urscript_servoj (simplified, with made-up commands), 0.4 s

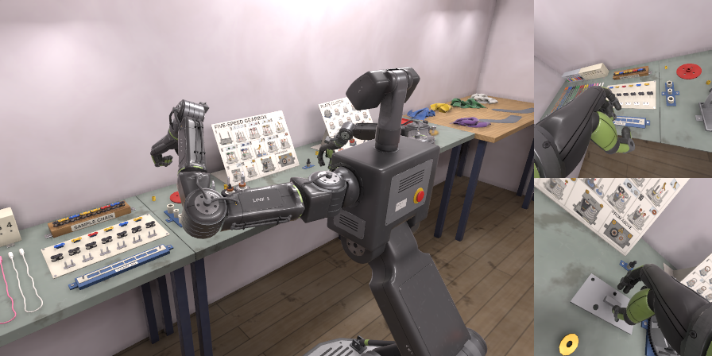R joints 78 63 -85 83 66 -50 32, 588 -402 65, 0 0 -100, 100 -6 0, 32, tips 15 23 124, 24 70 125, 6 70 125, -10 41 66, -21 39 60. L joints 100 79 -66 104 75 -93 55, 458 433 321, 9 -15 -98, -86 -50 0, 23, tips 17 -20 107, 16 -73 108, 6 -44 74, -10 -40 66, -22 -39 60. Torso joints 391. Base. Camera -528 873 769, 70 -57 -42, -63 -77 -1
right: servoj([1.3563, 1.0911, -1.4843, 1.4431, 1.1565, -0.8746, 0.5530])
right: rq_move(170)
right: set_thumb([0.015, 0.023, 0.124])
right: set_index([0.024, 0.070, 0.125])
right: set_middle([0.006, 0.070, 0.125])
right: set_ring([-0.010, 0.041, 0.066])
right: set_little([-0.021, 0.039, 0.060])
left: servoj([1.7534, 1.3733, -1.1577, 1.8227, 1.3076, -1.6264, 0.9564])
left: rq_move(194)
left: set_thumb([0.017, -0.020, 0.107])
left: set_index([0.016, -0.073, 0.108])
left: set_middle([0.006, -0.044, 0.074])
left: set_ring([-0.010, -0.040, 0.066])
left: set_little([-0.022, -0.039, 0.060])
set_torso([0.391])
set_base([0.000, 0.000, 0.0000])

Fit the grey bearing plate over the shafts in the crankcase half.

right: servoj([1.3140, 1.0839, -1.4900, 1.4191, 1.1353, -0.8295, 0.5660])
right: set_thumb([0.015, 0.024, 0.124])
right: set_middle([0.006, 0.071, 0.126])
right: set_little([-0.021, 0.040, 0.060])
left: rq_move(193)
left: set_index([0.017, -0.074, 0.108])
left: set_little([-0.021, -0.039, 0.059])
set_base([0.000, 0.000, -0.0002])
